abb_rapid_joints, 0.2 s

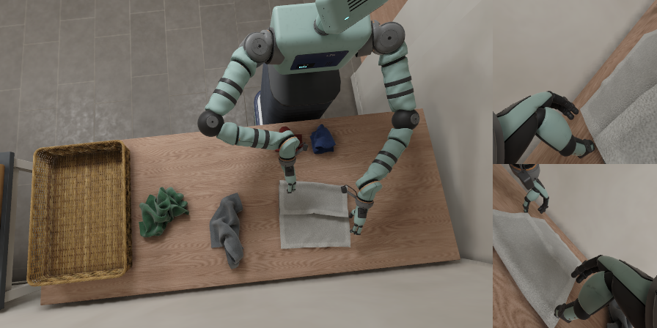R joints 82 57 -85 119 52 -86 121, 533 -130 79, 20 0 -98, 98 1 20, 52, tips 13 7 105, 18 71 105, 3 71 105. L joints 69 32 -57 64 40 -50 64, 724 113 43, 30 -5 -95, -94 15 -30, 48, tips 13 -9 104, 18 -70 105, 3 -69 105. Torso joints 212. Base. Camera 659 -306 1186, -20 1 -98, 9 100 -1
T_ROB_R: MoveAbsJ [82.4,57.3,-85.4,119.4,52.3,-86.1,121.4], vmax, fine, tool0;
T_ROB_R: g_MoveTo 51.6;
T_ROB_R: Set_thumb [12.5,7.2,104.6];
T_ROB_R: Set_index [18.1,71.3,105.3];
T_ROB_R: Set_middle [3.0,71.4,105.3];
T_ROB_L: MoveAbsJ [69.4,32.3,-57.3,63.8,39.8,-49.7,64.4], vmax, fine, tool0;
T_ROB_L: g_MoveTo 48.2;
T_ROB_L: Set_thumb [12.5,-8.8,104.2];
T_ROB_L: Set_index [17.8,-69.8,105.3];
T_ROB_L: Set_middle [3.4,-69.5,105.0];
Set_torso [212.2];
Set_base [0.0,0.0,0.0];

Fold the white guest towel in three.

T_ROB_R: MoveAbsJ [82.0,55.9,-85.4,119.0,53.0,-88.9,124.1], vmax, fine, tool0;
T_ROB_R: g_MoveTo 46.4;
T_ROB_R: Set_thumb [12.5,10.0,104.6];
T_ROB_R: Set_index [18.1,69.1,105.3];
T_ROB_R: Set_middle [3.0,69.7,105.3];
T_ROB_L: MoveAbsJ [69.9,34.0,-56.2,68.1,42.6,-54.9,65.8], vmax, fine, tool0;
T_ROB_L: g_MoveTo 47.0;
T_ROB_L: Set_thumb [12.5,-9.8,104.2];
T_ROB_L: Set_index [17.7,-69.7,105.3];
T_ROB_L: Set_middle [3.5,-69.6,105.0];
Set_base [0.1,0.0,0.0];
